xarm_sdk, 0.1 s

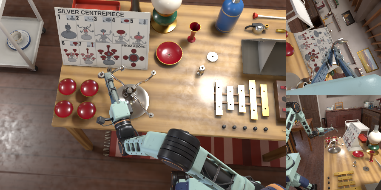R 457 495 272, 93 36 3, 4 -17 98, 8. Base. Camera -19 340 1381, 35 1 -94, 5 -100 1
arm.set_servo_cartesian([457.1, 495.1, 272.1, 88.4, -10.0, 111.3])
arm.set_gripper_position(49)
base.move(0.0, 0.0, 0.0)

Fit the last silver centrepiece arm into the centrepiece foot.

arm.set_servo_cartesian([441.2, 517.1, 244.2, 86.8, -0.9, 113.4])
arm.set_gripper_position(39)
base.move(0.1, 0.2, 0.0)
